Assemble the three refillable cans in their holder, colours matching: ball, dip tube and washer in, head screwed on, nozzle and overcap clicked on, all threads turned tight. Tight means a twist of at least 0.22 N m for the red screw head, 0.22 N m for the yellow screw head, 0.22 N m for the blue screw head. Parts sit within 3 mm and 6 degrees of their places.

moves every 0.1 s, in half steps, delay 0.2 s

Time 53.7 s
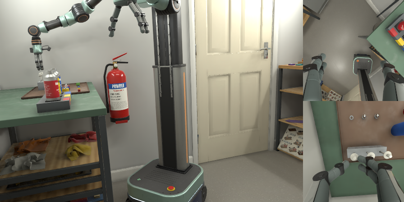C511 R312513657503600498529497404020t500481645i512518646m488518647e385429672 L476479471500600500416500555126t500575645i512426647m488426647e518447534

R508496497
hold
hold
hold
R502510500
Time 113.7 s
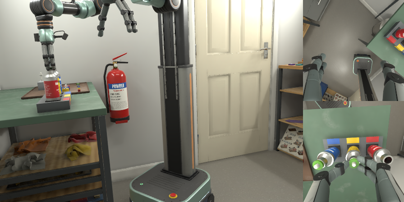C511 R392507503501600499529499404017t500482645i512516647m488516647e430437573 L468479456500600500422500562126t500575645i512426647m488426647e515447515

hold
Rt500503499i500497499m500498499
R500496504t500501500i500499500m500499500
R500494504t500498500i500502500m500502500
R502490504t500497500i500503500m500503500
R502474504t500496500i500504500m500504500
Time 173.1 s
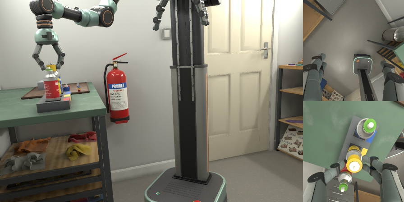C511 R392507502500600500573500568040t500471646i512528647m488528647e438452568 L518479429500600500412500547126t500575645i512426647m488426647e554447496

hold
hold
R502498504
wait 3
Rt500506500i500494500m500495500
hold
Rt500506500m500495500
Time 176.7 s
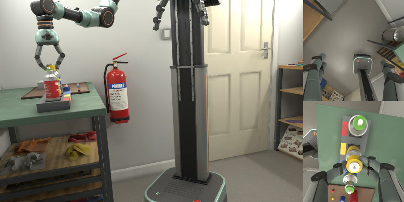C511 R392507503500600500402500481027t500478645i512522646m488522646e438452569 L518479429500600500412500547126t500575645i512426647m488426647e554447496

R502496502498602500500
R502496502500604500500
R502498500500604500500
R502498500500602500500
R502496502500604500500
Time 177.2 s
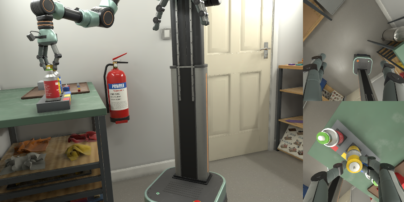C511 R392507503500600499423500564027t500478645i512522647m488522646e438452569 L518479429500600500412500547126t500575645i512426647m488426647e554447496

R502496502500606500500
R500496500500604500500
R500496500500604500500
R502496502500582500500
R502496502500540500500
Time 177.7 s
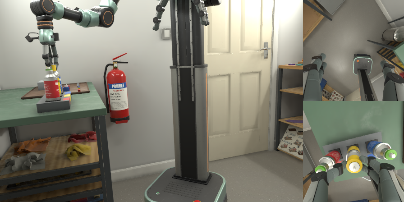C511 R392507502500600500509500600027t500478645i512522647m488522646e438452568 L518479429500600500412500547126t500575645i512426647m488426647e554447496

R502498502500510500500
hold
R502496502
hold
R502496502500498502500t500510497i500492498m500492498
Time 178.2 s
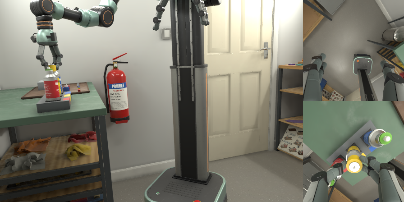C511 R392507502500600500536500593027t500478645i512522647m488522646e438452568 L518479429500600500412500547126t500575645i512426647m488426647e554447496

R502496502500496502500t500499500i500499500m500499500
R502496502500492500500t500498500i500501500m500501500
R502496502500490500500t500498500i500503500m500503500
R502498502500468500500t500498500i500504500m500504500
R504498502500428500500t500497500i500504500m500504500
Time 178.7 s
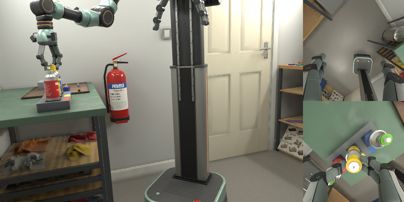C511 R392507502500600500531500595032t500475646i512524647m488524647e438452568 L518479429500600500412500547126t500575645i512426647m488426647e554447496

R504498504500398500500
R502498504500390500500t500498500
R502498504500390500500
R502498504500392500500t500499500
R502498504500392500500
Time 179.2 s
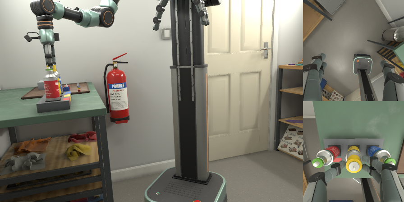C511 R392507502500600500447500585038t500472646i512528647m488527647e438452568 L518479429500600500412500547126t500575645i512426647m488426647e554447496

R502498504500390500500
R502498504500388500500
R500496504500390500500
R500496504500390500500
R500498502500390500500
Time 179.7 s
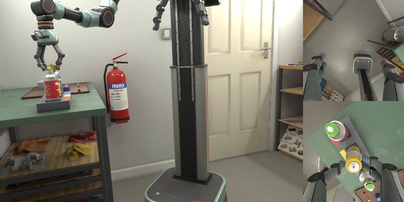C511 R392507503500600500400500499039t500471646i512528647m488527647e438453569 L518479429500600500412500547126t500575645i512426647m488426647e554447496

R502498502500390500500
R502498502500392500500
R500498502500392500500
R500498502500390500500
R500496502500390500500
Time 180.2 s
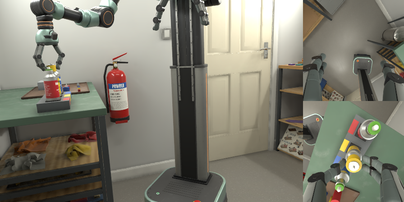C511 R392507503500600500449500414039t500471646i512528647m488528647e438452569 L518479429500600500412500547126t500575645i512426647m488426647e554447496

R500496502500390500500
R500498502500392502500
R502498500500390502500
R502498500500388500500
R502496500500388500500
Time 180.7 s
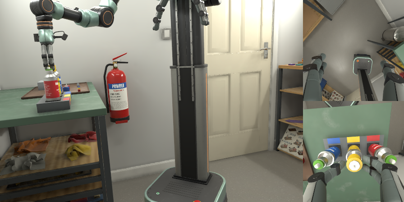C511 R391507503499600500547500412039t500471646i512528647m488528647e438452569 L518479429500600500412500547126t500575645i512426647m488426647e554447496

R502498502500388500500
R502498502500390500500
R502498500500388500500
R502496500500390500500
R504498502500390500500
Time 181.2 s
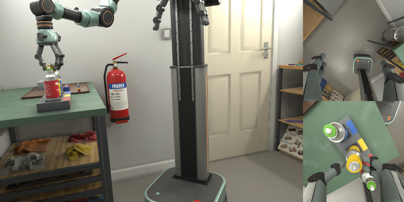C511 R391507503500600500600500495039t500471646i512528647m488528647e437452568 L518479429500600500412500547126t500575645i512426647m488426647e554447496

R504498502500388500500
R502498502500414500500
R502496502500458502500
hold
R502498502
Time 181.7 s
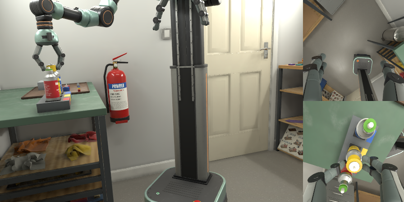C511 R392507502500600500573500568039t500471646i512528647m488528647e438452568 L518479429500600500412500547126t500575645i512426647m488426647e554447496

hold
Rt500505500i500494500m500495500
hold
Rt500505500i500494500m500495500
Rt500505500i500494500m500495500
Rt500501500i500499500m500495500
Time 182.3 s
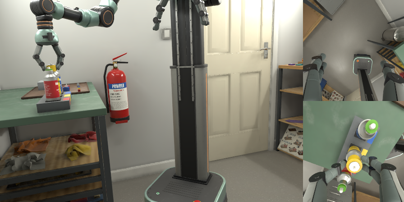C511 R392507502499600500573501569031t500475646i512524647m488524647e438452568 L518479429500600500412500547126t500575645i512426647m488426647e554447496

Rt500505498i500495498m500497499
Rt500512495i500490496m500492497
Rt500518493i500486495m500488496
R502498502500522500500t500514495i500489497m500490497
R502496502500564500500i500489497
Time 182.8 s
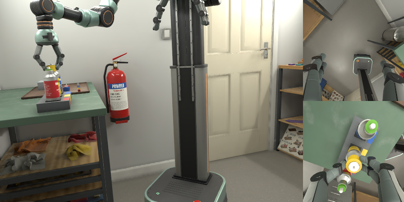C511 R392507502500600500574500567027t500477645i512521647m488522646e438452568 L518480429500600500412500547126t500575645i512426647m488426647e554447496

R500496502498594500500
R500496502498602500500
R500496504500606500500
R500496504500606500500
R500498504500604500500
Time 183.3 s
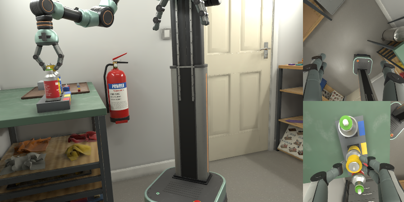C511 R392507503500600500600500496027t500477645i512521647m488522646e438452568 L518479429500600500412500547126t500575645i512426647m488426647e554447496

R502498504500606500500
R502496504500604500500
R502496504500604500500
R502498502500602500500
R502498502500606502500
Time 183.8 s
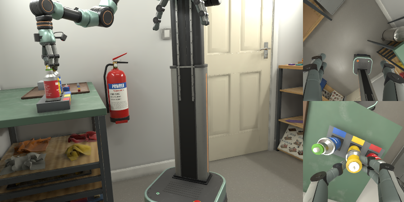C511 R391507503500600500544500410027t500477645i512521647m488522646e437452569 L518479429500600500412500547126t500575645i512426647m488426647e554447496

R504496504500604502500
R504498504500604500500
R502498502500604500500
R502496502500602500500
R504496502498602500500
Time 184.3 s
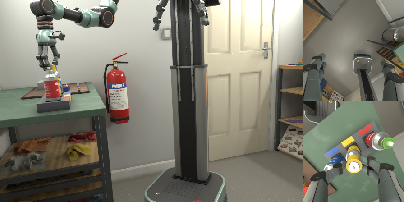C511 R392507503500600500459500409027t500477645i512521647m488522646e438452569 L518479429500600500412500547126t500575645i512426647m488426647e554447496

R504498504498604500500
R502498502500604500500
R502496502500606500500
R502496502500604500500
R502498502500602500500
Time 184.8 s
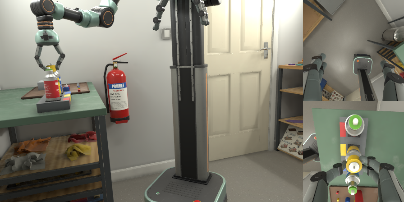C511 R392507503500600499400500491027t500477645i512521647m488522646e438452569 L518479429500600500412500547126t500575645i512426647m488426647e554447496

R502498500500604500500
R504496500500604500500
R502496502500604500500
R502496502500604500500
R502498502500606500500
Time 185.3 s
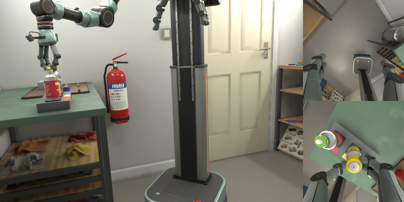C511 R392508503500600500429500570027t500477645i512521647m488522646e438452569 L518479429500600500412500547126t500575645i512426647m488426647e554447496

R502498500500604500500
R502496500500604502500
R500496502500604502500
R500496502500580500500
R502496502500540500500
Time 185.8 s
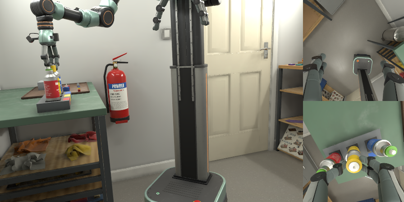C511 R392508502499600500519500598027t500477645i512521647m488522646e438452568 L518479429500600500412500547126t500575645i512426647m488426647e554447496

R502496502
hold
hold
R502496502498496500500t500507498i500494498m500495498
R502496502498494500500t500499500i500499500m500499500
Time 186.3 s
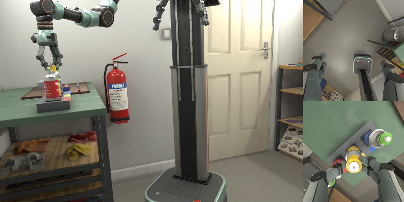C511 R392508502500600500536500593027t500477645i512521647m488522646e438452568 L518479429500600500412500547126t500575645i512426647m488426647e554447496

R502498502500492500500t500498500i500502500m500502500
R502498502500482500500t500498500i500503500m500503500
R502496502500448500500t500497500i500504500m500504500
R502496504500412500500t500497500i500504500m500504500
R502498504500394500500t500498500i500504500m500503500
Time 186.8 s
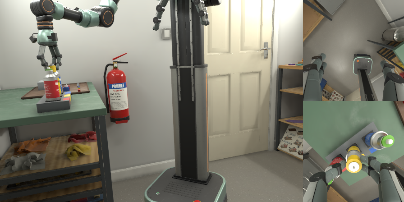C511 R392508502500600499515501599033t500474645i512524647m488524647e438452568 L518479429500600500412500547126t500575645i512426647m488426647e554447496

R502498504500390500500t500499500
R502498504500388500500t500499500
R502498504500390502500m500501500
R502498504500392502500
R504498502500392500500
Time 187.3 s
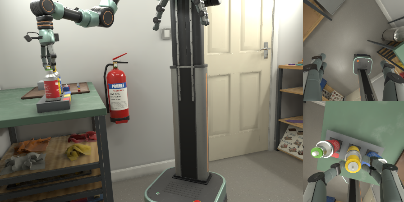C511 R392508503500600500424500565039t500472645i512528647m488527647e438452569 L518479429500600500412500547126t500575645i512426647m488426647e554447496

R502498502500390500500
R502498502500388500500
R500498504500390500500
R500496504500390500500
R500496504500390500500
